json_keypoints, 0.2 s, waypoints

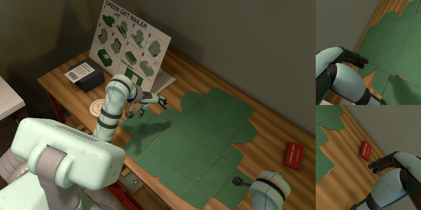R 497 -273 997, 0 0 -100, 100 0 0, 81, tips 13 -10 103, 18 89 104, 3 90 105. L 530 203 957, 11 3 -99, -89 45 -8, 81, tips 13 10 103, 18 -89 104, 3 -90 105. Base. Camera -9 -312 1865, 48 44 -76, 66 -75 -1
{"right": {"points": [497.4, -272.8, 1117.1, 446.9, -272.8, 997.2, 547.5, -272.8, 997.0], "thumb": [12.6, -10.3, 103.3], "index": [17.8, 89.0, 104.3], "middle": [3.4, 89.6, 105.3]}, "left": {"points": [517.6, 198.6, 1076.1, 485.6, 225.1, 952.8, 575.2, 180.0, 960.9], "thumb": [12.7, 10.4, 103.3], "index": [17.8, -89.1, 104.2], "middle": [3.4, -89.6, 105.2]}, "base": [0.0, 0.0, 0.000]}

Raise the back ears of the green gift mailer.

{"right": {"points": [497.5, -272.9, 1117.0, 447.0, -272.7, 997.1, 547.6, -272.8, 996.9]}, "left": {"points": [539.1, 195.3, 1064.2, 517.3, 226.9, 939.9, 590.8, 159.1, 950.5]}, "base": [0.0, -0.2, 0.000]}
